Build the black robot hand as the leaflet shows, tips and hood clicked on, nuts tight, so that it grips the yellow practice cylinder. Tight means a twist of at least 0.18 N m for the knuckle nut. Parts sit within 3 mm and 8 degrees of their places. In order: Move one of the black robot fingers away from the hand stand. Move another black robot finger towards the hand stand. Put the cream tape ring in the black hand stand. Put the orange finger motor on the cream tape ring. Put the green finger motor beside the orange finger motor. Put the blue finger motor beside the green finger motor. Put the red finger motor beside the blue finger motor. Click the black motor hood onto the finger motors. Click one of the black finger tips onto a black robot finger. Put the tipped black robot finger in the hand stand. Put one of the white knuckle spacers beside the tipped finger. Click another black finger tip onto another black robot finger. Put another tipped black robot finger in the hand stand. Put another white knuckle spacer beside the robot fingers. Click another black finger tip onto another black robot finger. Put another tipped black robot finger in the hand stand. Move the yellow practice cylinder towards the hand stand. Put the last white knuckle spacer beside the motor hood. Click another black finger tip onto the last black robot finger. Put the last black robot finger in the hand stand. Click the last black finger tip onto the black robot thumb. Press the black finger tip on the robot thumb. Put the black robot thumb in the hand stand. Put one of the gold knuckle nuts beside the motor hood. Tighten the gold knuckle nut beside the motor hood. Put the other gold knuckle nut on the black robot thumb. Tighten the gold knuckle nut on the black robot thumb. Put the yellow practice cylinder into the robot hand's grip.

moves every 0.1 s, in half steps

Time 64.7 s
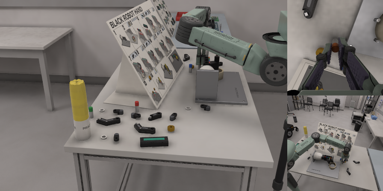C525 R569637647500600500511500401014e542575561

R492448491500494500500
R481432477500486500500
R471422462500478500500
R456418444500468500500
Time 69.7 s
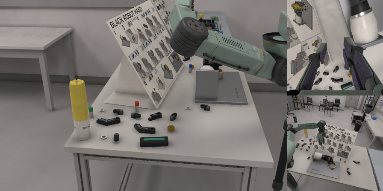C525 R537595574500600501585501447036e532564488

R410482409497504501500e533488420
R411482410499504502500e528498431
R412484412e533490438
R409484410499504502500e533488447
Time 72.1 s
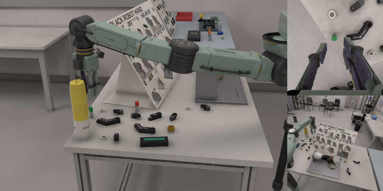C525 R444622523500600500577500437036e527579491

hold
R499500502
hold
R501500503
hold
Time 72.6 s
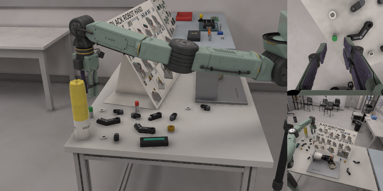C525 R444622524500600500577500437036e527579492

hold
hold
R500510500
R499522502500498500500
R497540501
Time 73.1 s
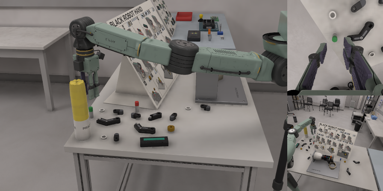C525 R444624524500600500578500437036e527580491

R497552501
R498554499
R500550500
R500538500
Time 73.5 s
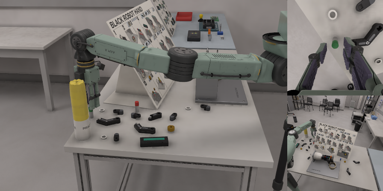C525 R444636524500600500578500437036e526586489

R500526500
hold
R500502500
R500498500500500500464
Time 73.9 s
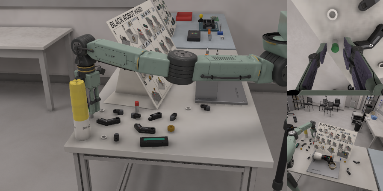C525 R444639524500600500578500437036e526587488

hold
hold
hold
hold
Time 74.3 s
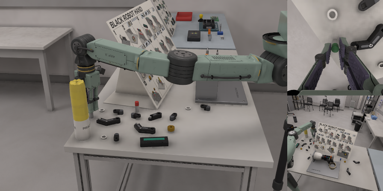C525 R444639524500600500578500437015e526587488

hold
hold
hold
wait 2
R500492500
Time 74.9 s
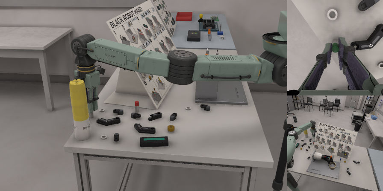C525 R444639524500600500578500437014e526587488

R502480501
R507462500
R516448496
R537440489500498500500
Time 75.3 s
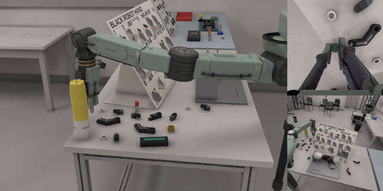C525 R446632524500600500578500437014e527584487

R559434481
R584438475501498498500
R602444471501496498500
R610448469
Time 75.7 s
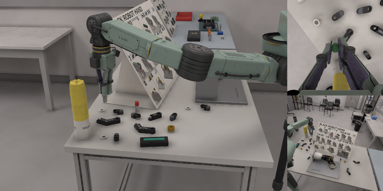C525 R462618519498600500579502439014e536577469

R615446469500496496500e569450417
R614448471500496496500e572448428
R611452479500496496500
R605462498500496496500
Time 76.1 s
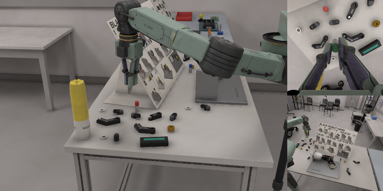C525 R487607513498600500581501441014e551568452

R600470523
R594480554501496498500
R587490578501496498500
R580498593501496498500e480488527
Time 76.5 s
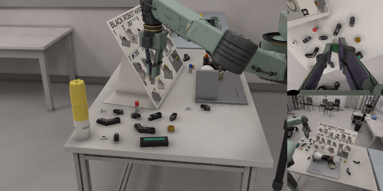C525 R507603523499600500583501444014e556563450

R580500602501496498500e470486540
R581500604501496498500
R581498604
R579498603501496498500e459484567
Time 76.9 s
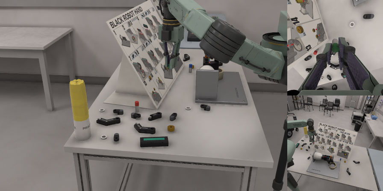C525 R524603546499600499584501446014e549557461

R577500602e443512575
R581500604503496499500e446508586
R580500602e449508596
R580500602501496498500e457502602
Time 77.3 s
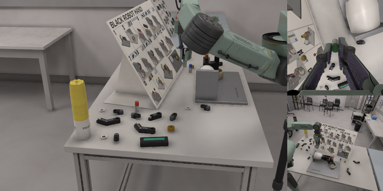C525 R541603567499600499586501448014e538558479

R579500603e461508616
R577500602501496498500e474500617
R577500598503496499500e484502620
R573500590e490508614
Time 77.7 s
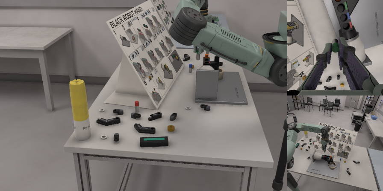C525 R558603590500600499587500451014e532558505

R558500575503498499500e500502592
R542500555e508494567
R525500533502498501500e507494536
R512500516
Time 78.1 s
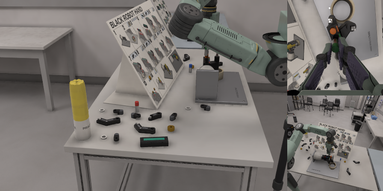C525 R568603602499600500588500452014e533558521

hold
hold
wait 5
R501500498
hold
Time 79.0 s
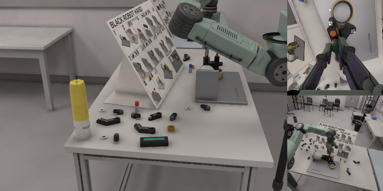C525 R568603602499600500588501452014e533558521

hold
hold
R500504500
R501510498
R499518497498500499500
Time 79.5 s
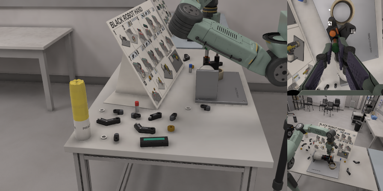C525 R569603602499600500588501452014e533558521

R499526497
R500530500
R500532500
R500532500
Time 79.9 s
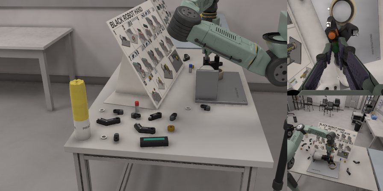C525 R569609602500600499588500452014e531561521

R500530500
R500520500
R500512500501500498500
hold
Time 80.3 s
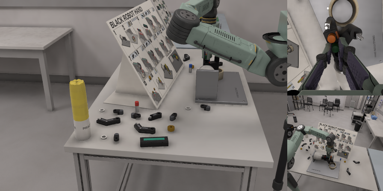C525 R569615602500600500588500452014e531563521

hold
R500500500500500500514
R500500500500500500510
hold
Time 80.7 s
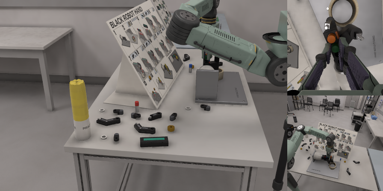C525 R569615602500600500588500452018e530563520

hold
hold
hold
R500492500
R500480500
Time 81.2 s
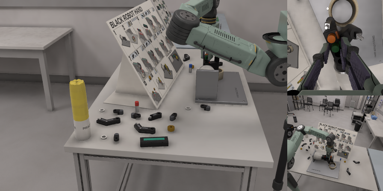C525 R569614602500600500588500452024e530563520

R500464500
R499450502
R495442513
R492444530500498500512
